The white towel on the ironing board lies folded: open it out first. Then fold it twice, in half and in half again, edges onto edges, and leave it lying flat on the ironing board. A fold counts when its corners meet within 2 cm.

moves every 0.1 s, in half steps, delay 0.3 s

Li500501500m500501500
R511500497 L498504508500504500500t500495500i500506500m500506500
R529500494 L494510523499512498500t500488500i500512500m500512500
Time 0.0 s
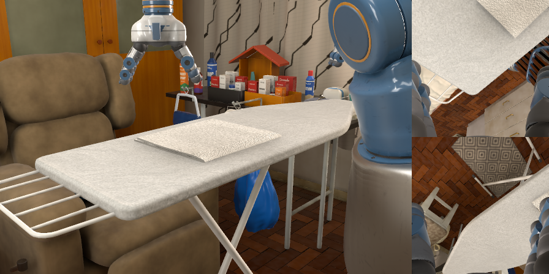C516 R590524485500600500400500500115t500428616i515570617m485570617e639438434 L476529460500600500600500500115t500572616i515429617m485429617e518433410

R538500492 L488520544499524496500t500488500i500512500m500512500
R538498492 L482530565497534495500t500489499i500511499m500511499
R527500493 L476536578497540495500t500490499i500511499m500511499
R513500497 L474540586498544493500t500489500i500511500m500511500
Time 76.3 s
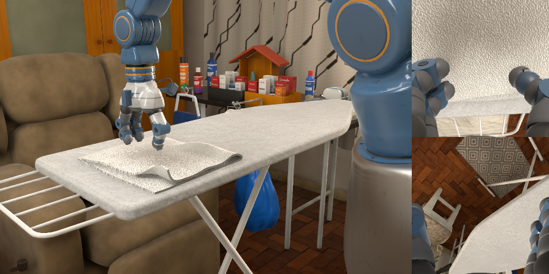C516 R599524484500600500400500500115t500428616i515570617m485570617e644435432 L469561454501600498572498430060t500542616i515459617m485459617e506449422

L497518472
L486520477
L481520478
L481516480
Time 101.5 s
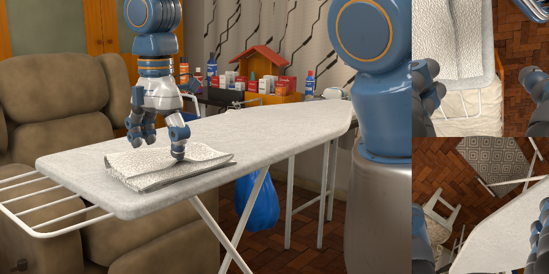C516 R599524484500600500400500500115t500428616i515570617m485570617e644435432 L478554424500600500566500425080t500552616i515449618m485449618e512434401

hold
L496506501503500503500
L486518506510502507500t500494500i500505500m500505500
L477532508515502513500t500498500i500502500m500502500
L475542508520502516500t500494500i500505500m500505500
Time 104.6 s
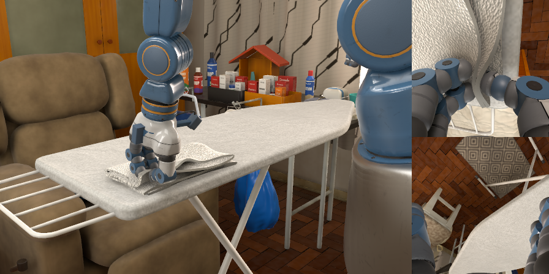C516 R599524484500600500400500500115t500428616i515570617m485570617e644435432 L474569424483596520563526427005t500512609i515483614m485484614e500442397

L503502497503500503500t500503503i500498502m500497502
L505502497505500504500t500503502i500498502
L505500497507500504500
Lt500502501m500498501
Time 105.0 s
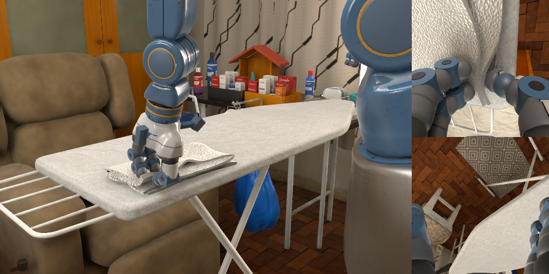C516 R599524484500600500400500500115t500428616i515570617m485570617e644435432 L475569424480595523562530428011t500516613i515482615m485483615e499443394

Li501499500
hold
hold
Lt500501501i500499501
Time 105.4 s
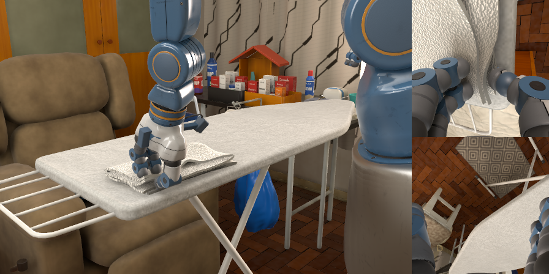C516 R599524484500600500400500500115t500428616i515570617m485570617e644435432 L476569423478594526561535429016t500520615i515480617m485481616e498443392

L501498498i500498501m500498501
L501486496493504496500t500508502i500492502m500491502
L504472495484506489500t500521502i500479502m500479503
L507462496481510486500t500525501i500475501m500475501
L511456497478514483500t500525499i500478500m500478500
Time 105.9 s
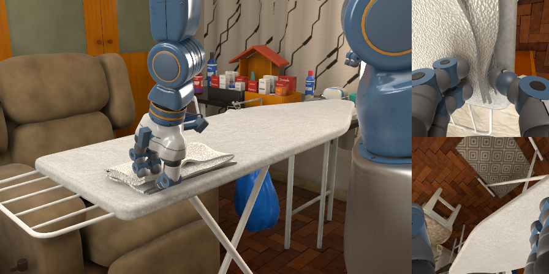C516 R599524484500600500400500500115t500428616i515570617m485570617e644435432 L476569423478594526561535429018t500521616i515480617m485481616e498443392

L512454493478518483500t500517498i500483498m500483498
L513460491479530488500
L515468492480536490500
L514478494486530492500
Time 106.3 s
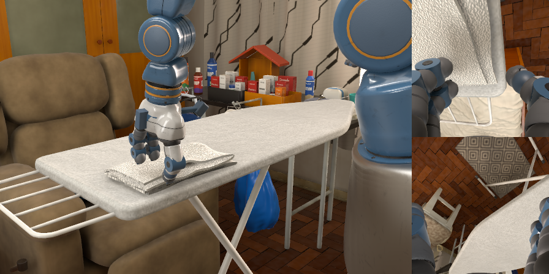C516 R599524484500600500400500500115t500428616i515570617m485570617e644435432 L478561422489598514558518421060t500542618i515459619m485460619e507436397

L509486496491520495500m500498500
hold
hold
L500500500500500500500
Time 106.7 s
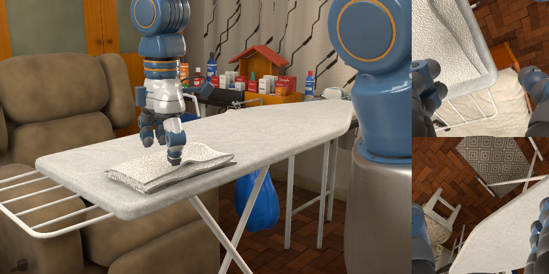C516 R599524484500600500400500500115t500428616i515570617m485570617e644435432 L481554420499600502539502408079t500552616i515450617m485450617e513432397

hold
L499498496500504500500t500504500i500496500m500496500
L502498484500512500500t500509500i500491500m500491500
L505498468500522500500t500510500i500491500m500490500
L506498450500536500500m500493500
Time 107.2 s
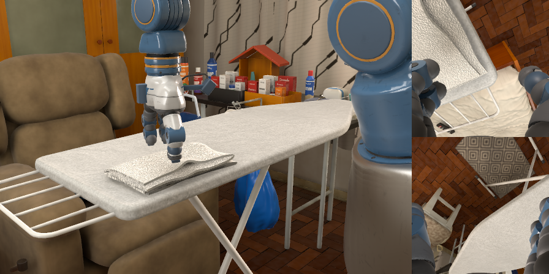C516 R599524484500600500400500500115t500428616i515570617m485570617e644435432 L481553420500600500535500406080t500552616i515449617m485449617e513432397

L508496434500548500500
L508496426500554500500
L509496424500556500500
L510496422500558500500
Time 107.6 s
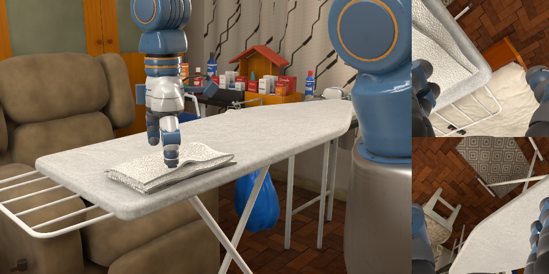C516 R599524484500600500400500500115t500428616i515570617m485570617e644435432 L482553414500600500518500402097t500561616i515441617m485441618e514431393

L509496424500558500500
L508496427500554500500
L506496435498548499500
L505496452498536499500
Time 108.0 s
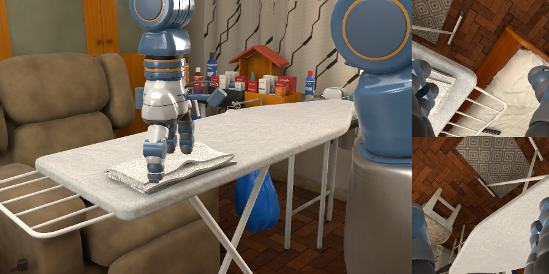C516 R599524484500600500400500500115t500428616i515570617m485570617e644435432 L485552397500600500476500403099t500562616i515440617m485440618e517428385

L502498469500522500500
L500500485500510500500
hold
hold
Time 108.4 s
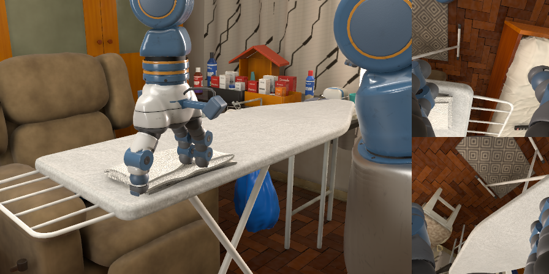C516 R599524484500600500400500500115t500428616i515570617m485570617e644435432 L486551383500600500444500417099t500562616i515440617m485440618e520427381

L500500500
hold
hold
hold
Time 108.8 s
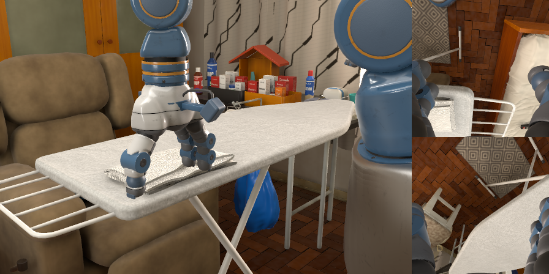C516 R599524484500600500400500500115t500428616i515570617m485570617e644435432 L486551381500600500441500420099t500562616i515440617m485440618e520427380

hold
hold
hold
hold
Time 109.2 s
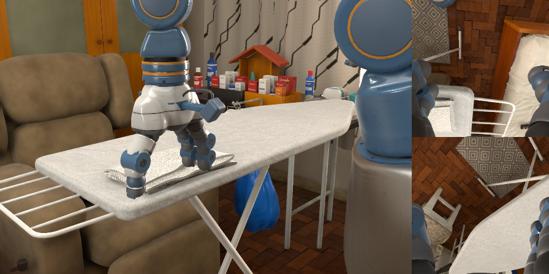C516 R599524484500600500400500500115t500428616i515570617m485570617e644435432 L486551381500600500441500419099t500562616i515440617m485440618e520427381

hold
hold
hold
hold
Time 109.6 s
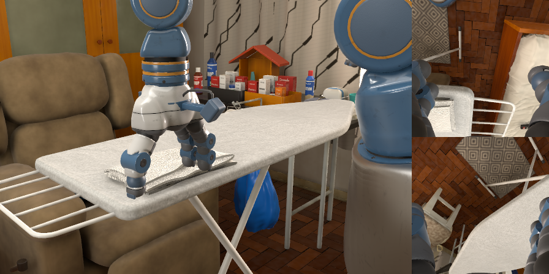C516 R599524484500600500400500500115t500428616i515570617m485570617e644435432 L486551381500600500441500419099t500562616i515440617m485440618e520427381

done
